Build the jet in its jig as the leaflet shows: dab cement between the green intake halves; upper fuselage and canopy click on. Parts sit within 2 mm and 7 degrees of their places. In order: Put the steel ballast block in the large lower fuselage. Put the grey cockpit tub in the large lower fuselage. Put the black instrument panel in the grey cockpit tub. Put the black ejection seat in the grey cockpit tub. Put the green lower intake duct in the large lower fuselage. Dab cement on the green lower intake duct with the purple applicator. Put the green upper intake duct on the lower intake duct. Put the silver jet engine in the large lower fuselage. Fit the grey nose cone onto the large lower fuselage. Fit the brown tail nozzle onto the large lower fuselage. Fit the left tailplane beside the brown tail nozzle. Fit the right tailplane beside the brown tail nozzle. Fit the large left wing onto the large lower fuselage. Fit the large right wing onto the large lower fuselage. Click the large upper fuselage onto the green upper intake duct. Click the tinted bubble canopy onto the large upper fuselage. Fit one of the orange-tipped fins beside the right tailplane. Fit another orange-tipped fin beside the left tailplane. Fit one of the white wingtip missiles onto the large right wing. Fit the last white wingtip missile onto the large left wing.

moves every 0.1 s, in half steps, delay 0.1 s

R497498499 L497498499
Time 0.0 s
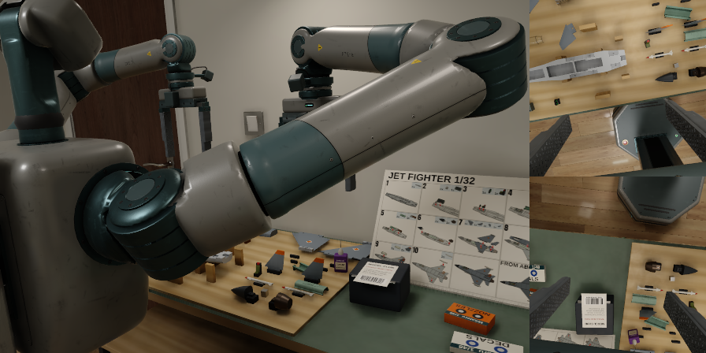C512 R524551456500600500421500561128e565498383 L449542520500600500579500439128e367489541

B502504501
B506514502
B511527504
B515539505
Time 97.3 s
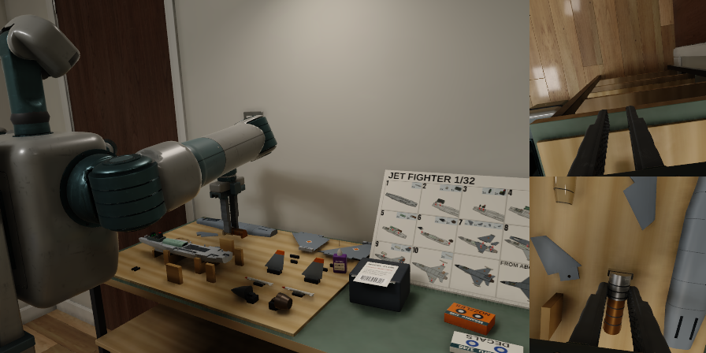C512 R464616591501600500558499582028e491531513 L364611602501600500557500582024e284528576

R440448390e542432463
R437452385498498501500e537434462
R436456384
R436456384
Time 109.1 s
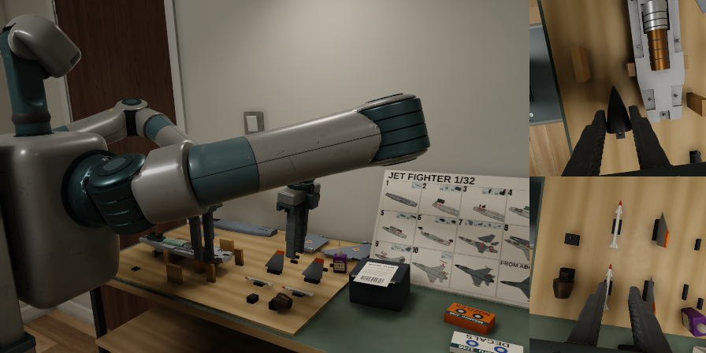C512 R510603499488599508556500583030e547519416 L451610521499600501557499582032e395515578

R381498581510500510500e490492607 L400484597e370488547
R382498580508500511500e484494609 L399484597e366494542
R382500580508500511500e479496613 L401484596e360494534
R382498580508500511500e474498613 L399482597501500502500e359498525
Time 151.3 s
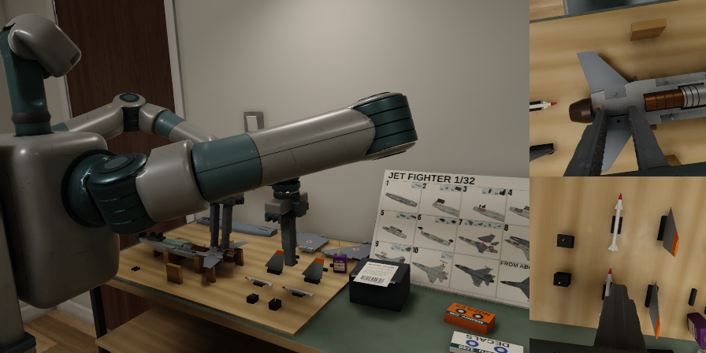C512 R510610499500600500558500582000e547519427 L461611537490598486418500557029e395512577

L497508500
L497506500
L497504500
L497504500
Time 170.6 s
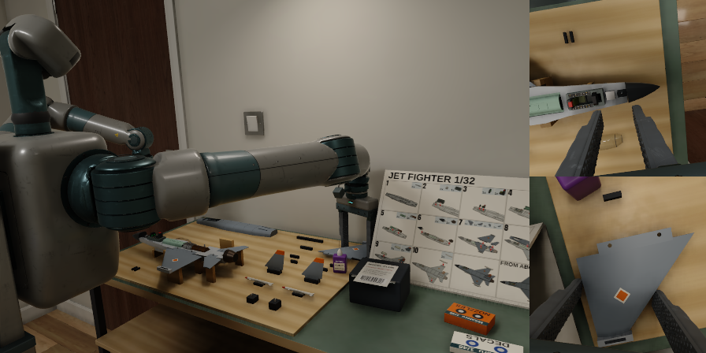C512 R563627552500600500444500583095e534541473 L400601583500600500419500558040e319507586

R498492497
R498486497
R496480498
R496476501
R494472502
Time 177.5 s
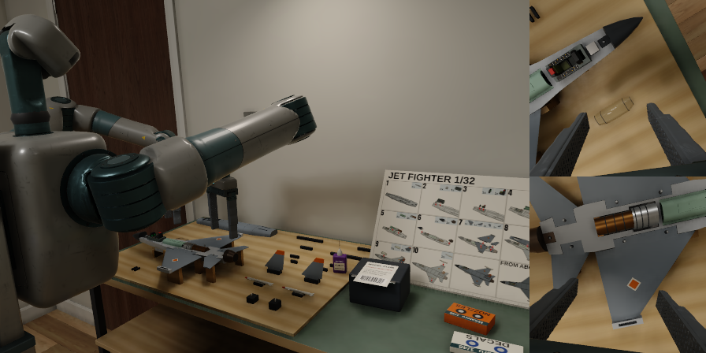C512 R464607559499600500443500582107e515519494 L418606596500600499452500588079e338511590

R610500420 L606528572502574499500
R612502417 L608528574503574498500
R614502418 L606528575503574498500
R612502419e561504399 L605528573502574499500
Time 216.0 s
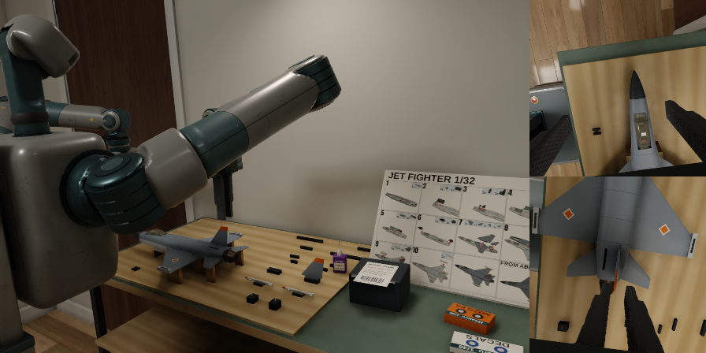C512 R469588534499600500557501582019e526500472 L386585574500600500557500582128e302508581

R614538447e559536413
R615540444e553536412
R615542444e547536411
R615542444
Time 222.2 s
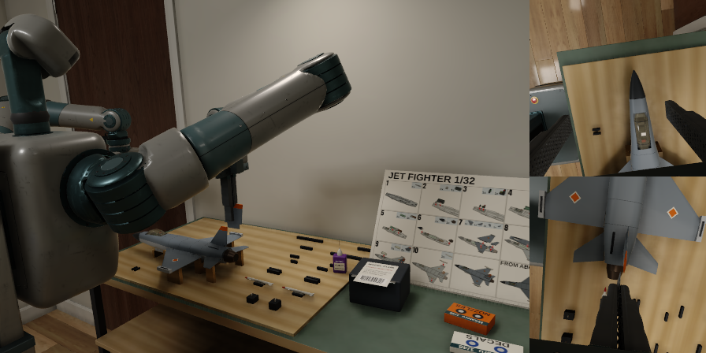C512 R470587529500600500557500582003e528499468 L386585574500600500557500582128e302508581

R418520526e453508572
R442544518e467520557
R467560508
R485572503
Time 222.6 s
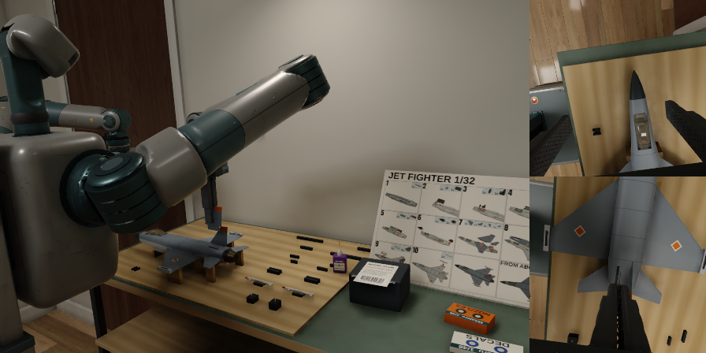C512 R457591533500600499557500582003e520499480 L386585574500600500557500582128e302508581

R496562498
hold
R500514497
hold
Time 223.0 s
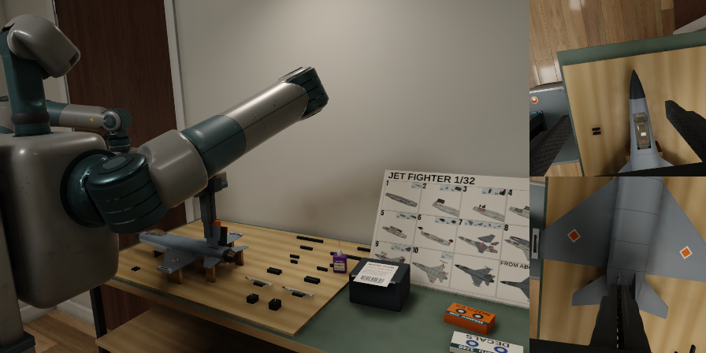C512 R456600534500600500557500582003e519505484 L386585574500600500557500582128e302508581

hold
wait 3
R502498496
hold
hold
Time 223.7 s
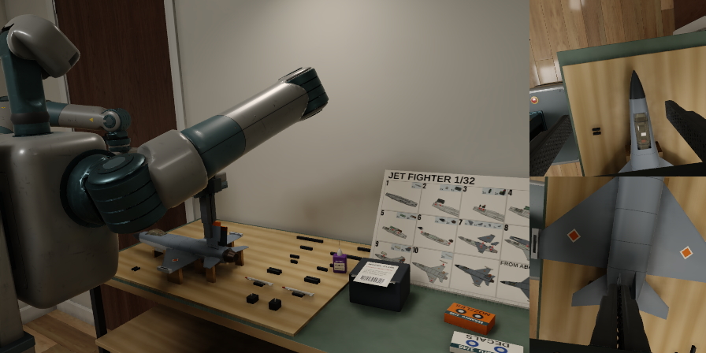C512 R456601534500600500557500582003e519505484 L386585574500600500557500582128e302508581

hold
R500502497498500497500
R502504499494500492500
hold
R500502497
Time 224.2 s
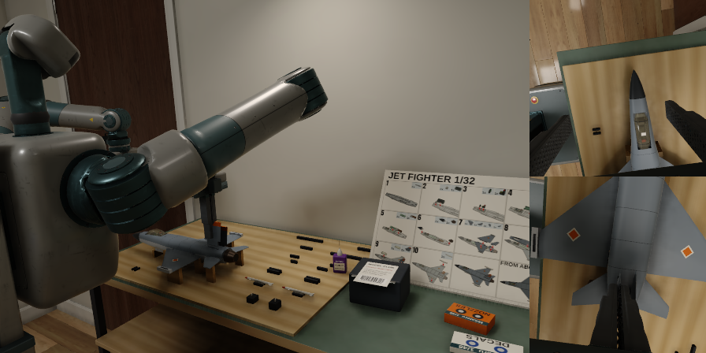C512 R456601534501600499557500582003e518505485 L386585574500600500557500582128e302508581

R500502497
R500504497
R500506497
R500506497
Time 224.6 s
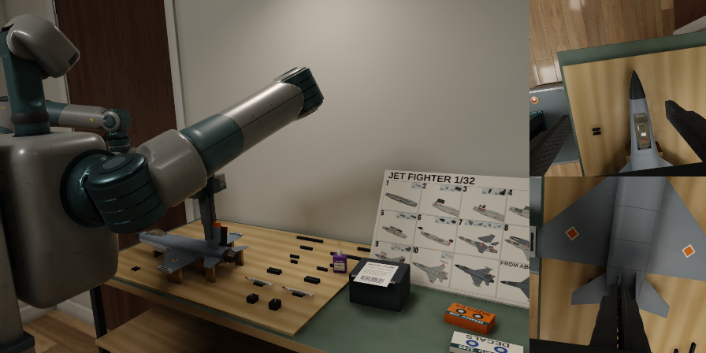C512 R456602534503600497557500582003e517505486 L386585574500600500557500582128e302508581

hold
R499502496
R499502496
R498502497
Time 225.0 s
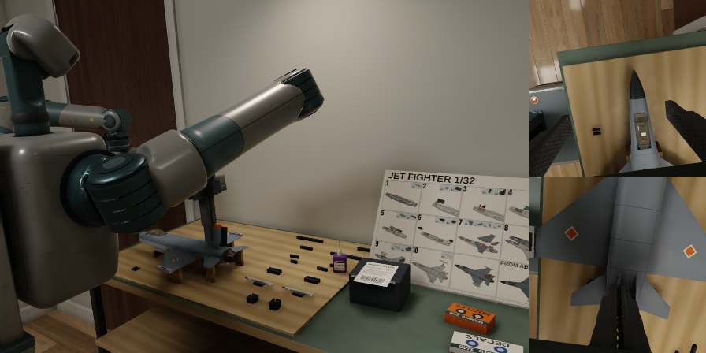C512 R456603534503600497557500582003e517505487 L386585574500600500557500582128e302508581

hold
R499502498
R500502497502500503500
R500504497503500505500
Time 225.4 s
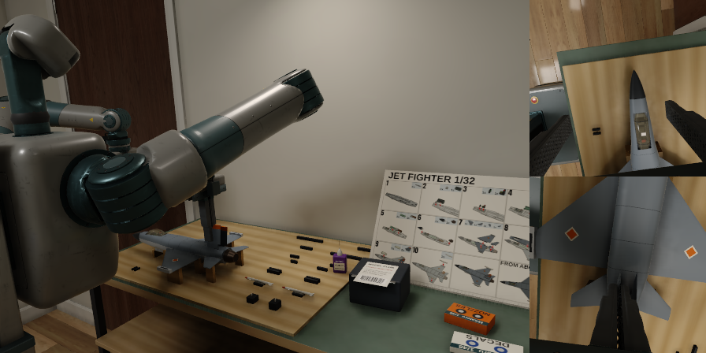C512 R456603534503600497557500582003e517506487 L386585574500600500557500582128e302508581

R502504496505500507500
R502506496505500507500
hold
hold
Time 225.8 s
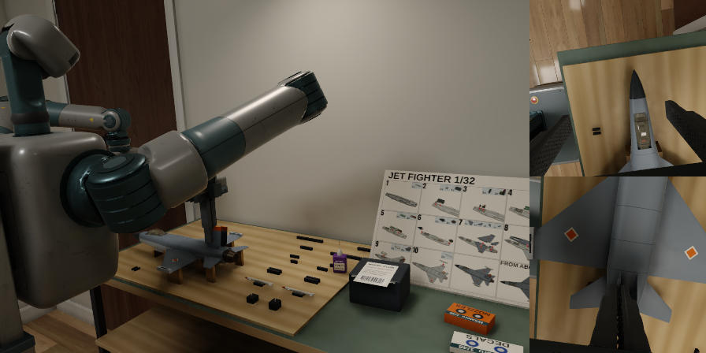C512 R456604533500600499557500582003e519507485 L386585574500600500557500582128e302508581

hold
hold
R500500497
R500504497
R500506497
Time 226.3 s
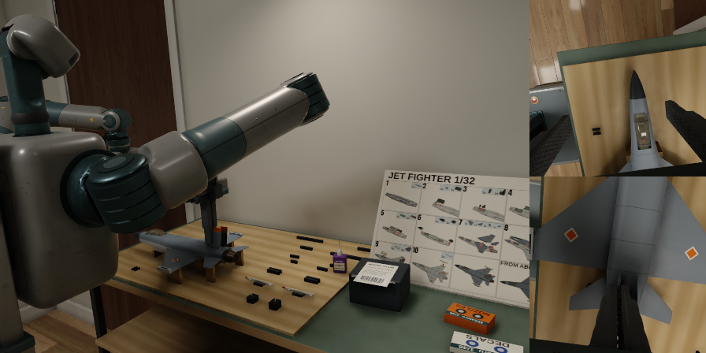C512 R456605533499600500557500582003e520508485 L386585574500600500557500582128e302508581

R500506497
hold
hold
hold
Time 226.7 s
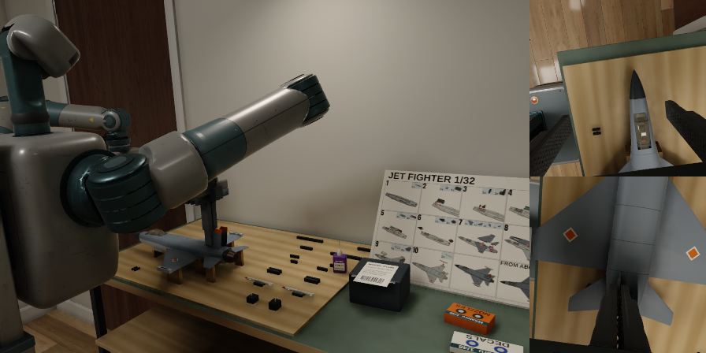C512 R456606533499600500557500582003e520508485 L386585574500600500557500582128e302508581

R500498497500500500512
hold
hold
hold
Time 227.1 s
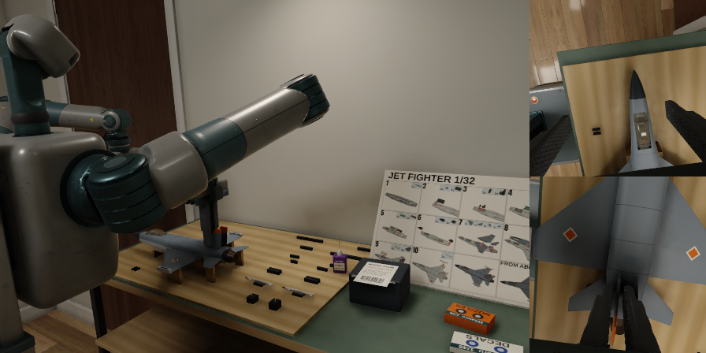C512 R456606533499600500557501582015e520508485 L386585574500600500557500582128e302508581

hold
R500488497
R500474497
R500448497e496468488
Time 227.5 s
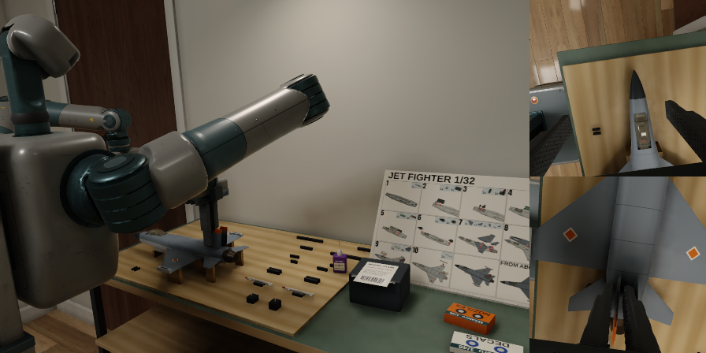C512 R456606533499600500557501582015e520508485 L386585574500600500557500582128e302508581

R500426497
R505414494
R511418488
R526440477
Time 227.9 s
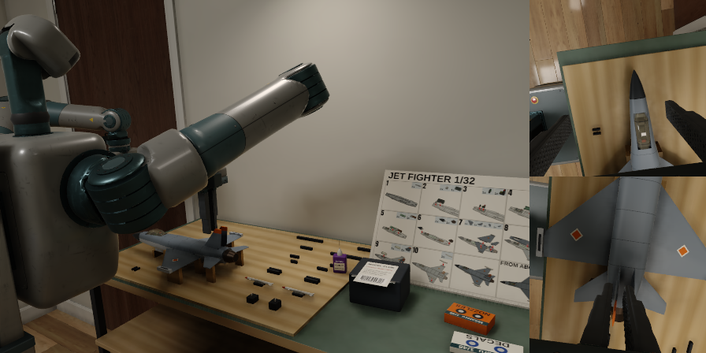C512 R456595533499600500557500582015e520502482 L386585574500600500557500582128e302508581

R542468466
R561500455e542502441
R573528444e552520435
R575552443
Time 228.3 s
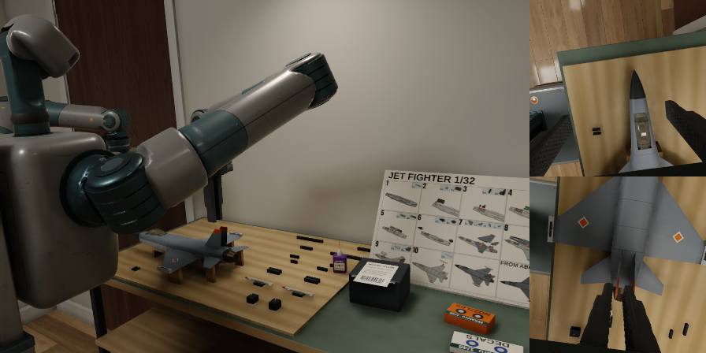C512 R462588529499600500557500582015e524499474 L386585574500600500557500582128e302508581

R570568444
R567582449
R565590450
R565596450e540562453
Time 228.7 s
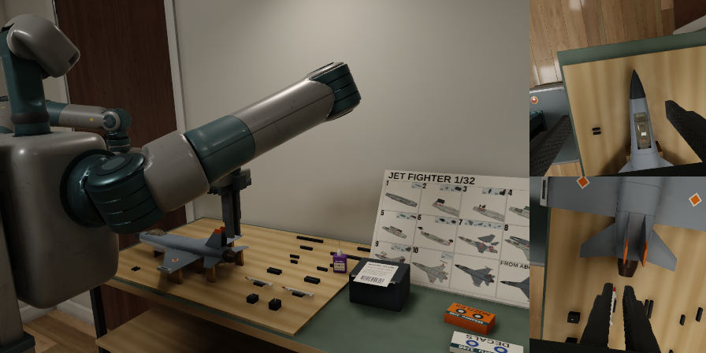C512 R475599520499600500557501582015e533506463 L386585574500600500557500582128e302508581

R564596448
R556586454500502497500
R545568464
R527542476
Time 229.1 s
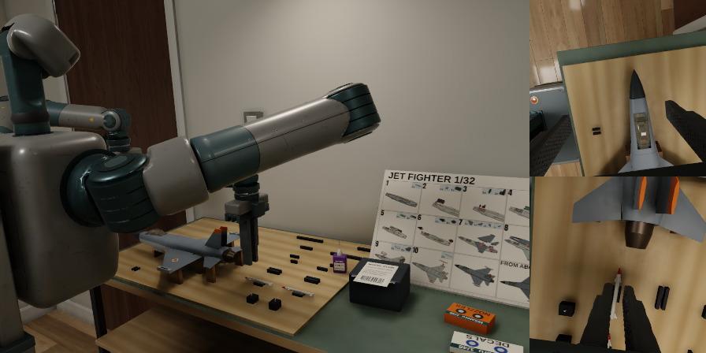C512 R485615512499600500557501582015e540516454 L386585574500600500557500582128e302508581

R514520488
hold
hold
hold
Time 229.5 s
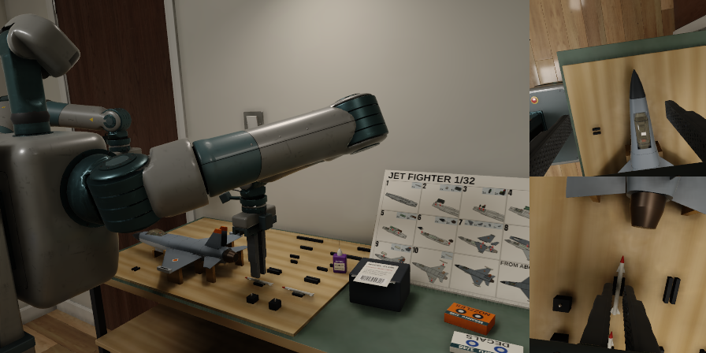C512 R489620509500600500558500582015e542520451 L386585574500600500557500582128e302508581

hold
hold
hold
R497498500
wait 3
R499512498500498500506
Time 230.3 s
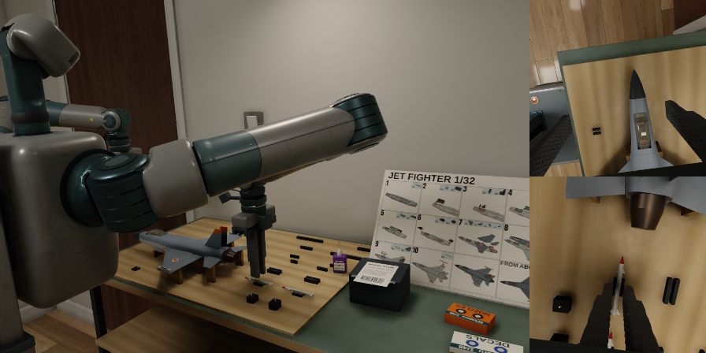C512 R489620509500600500558500582015e542520452 L386585574500600500557500582128e302508581

R499524498
R499528498
R499524498
R500514497
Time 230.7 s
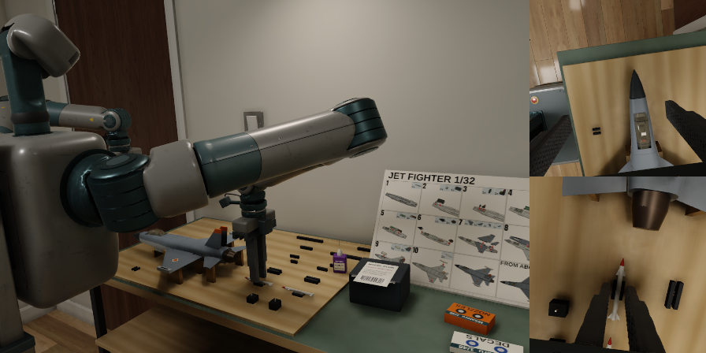C512 R489624509500600500557500582021e542522453 L386585574500600500557500582128e302508581

hold
hold
hold
R499500498500500500496
hold
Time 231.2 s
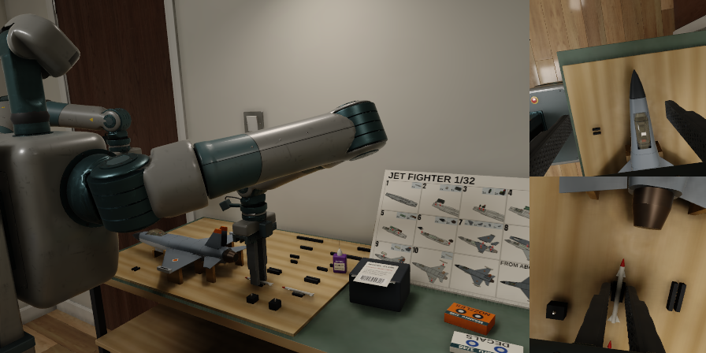C512 R489625509500600500557500582021e542523453 L386585574500600500557500582128e302508581

R499498498500500500496
hold
R499498498500500500497
hold
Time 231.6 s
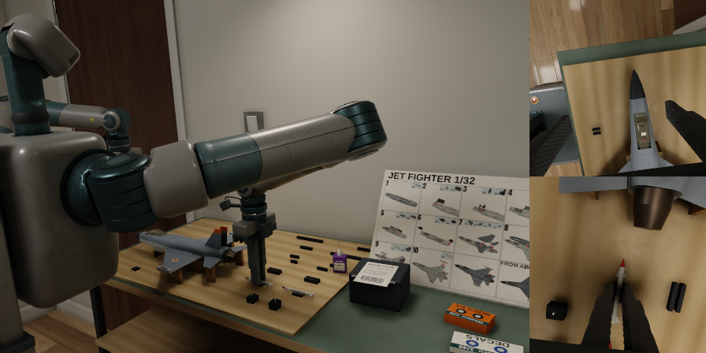C512 R489625509500600500557500582013e542523453 L386585574500600500557500582128e302508581

R500500497500500500497
hold
R500498497
R500486500e498488501
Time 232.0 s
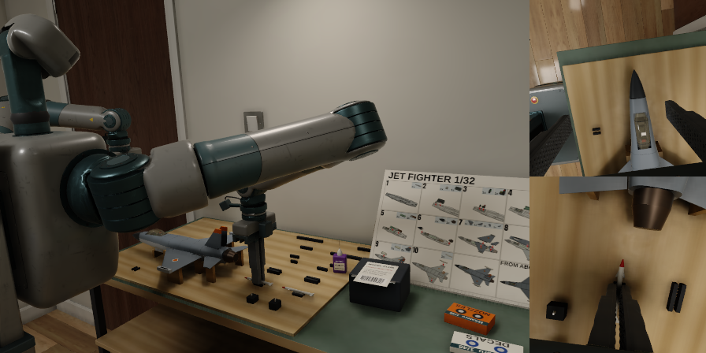C512 R489625509500600500557500582005e542523453 L386585574500600500557500582128e302508581

R500470503500500500497e496478501
R494442519e492460506
R488420535e486452515
R484418550500500500506e479452529
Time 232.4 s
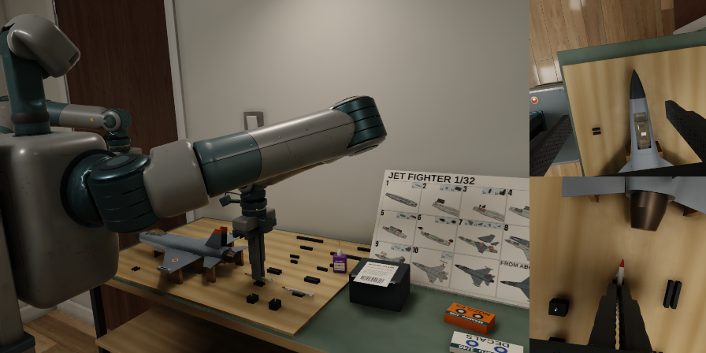C512 R489621510500600500557500582005e541520453 L386585574500600500557500582128e302508581

R481432560e475462542
R475458583e467478567
R468478605e457492589
R462492624e445504607
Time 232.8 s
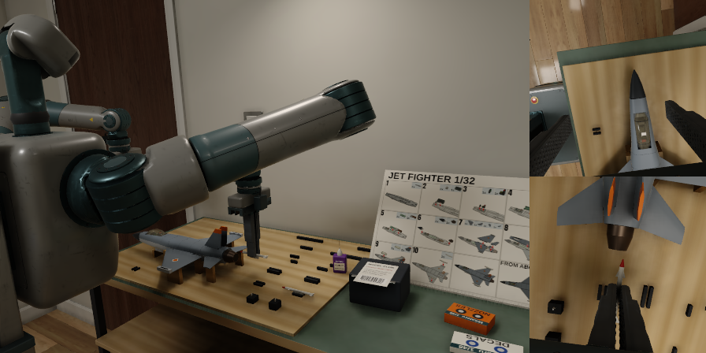C512 R486610520500600499557501582005e537513460 L386585574500600500557500582128e302508581

R461496632e439514611
R459498636e435516606
R459496636e428520606
R459498636e423524603
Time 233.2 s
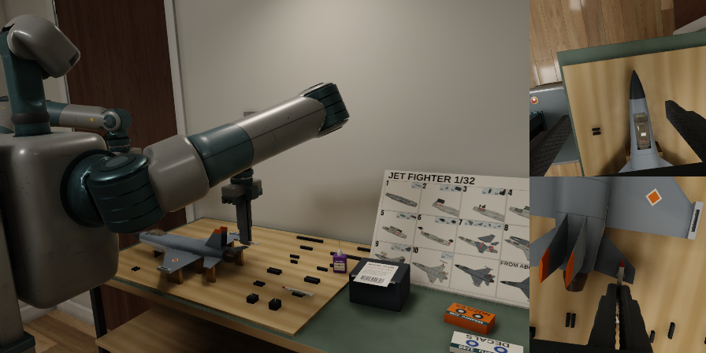C512 R479609543500600498557501582005e527514478 L386585574500600500557500582128e302508581

R462496634e418526599
R466498619
R473498597
R484498560
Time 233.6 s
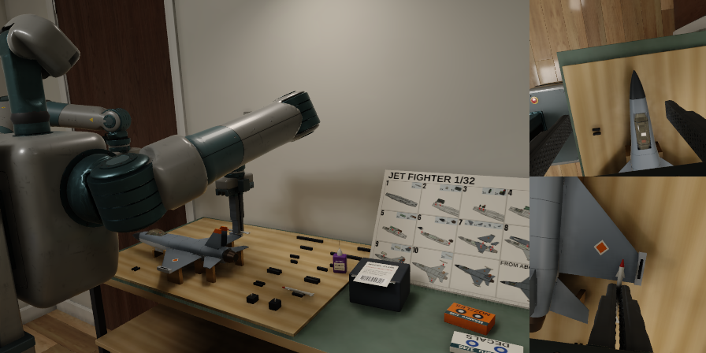C512 R472609565499600498557502582005e514518495 L386585574500600500557500582128e302508581

R492498527
hold
hold
hold
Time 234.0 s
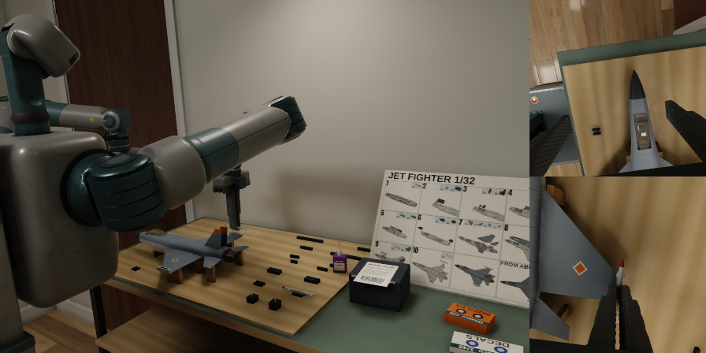C512 R470609573500600499557501582005e508519500 L386585574500600500557500582128e302507581

hold
R502504499498500501500
R502508499497498502500
R500508497
